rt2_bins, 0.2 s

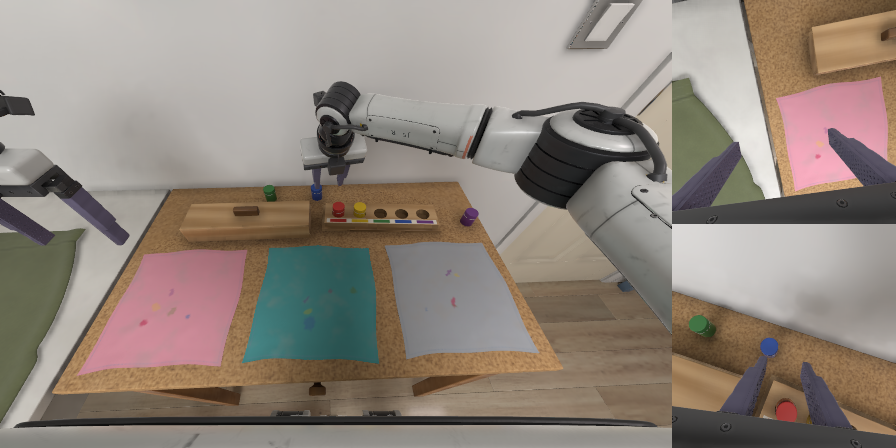R 633 19 887, 41 10 -91, 22 -98 -1, 50. L 404 459 954, 0 0 -100, 0 -100 0, 128. Base. Head 0 50. Camera 147 0 1295, 64 0 -77, 0 -100 0

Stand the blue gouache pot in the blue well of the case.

0 140 144 121 129 125 135 155 128 128 128 128 128 128 0 128 128 128 128 128
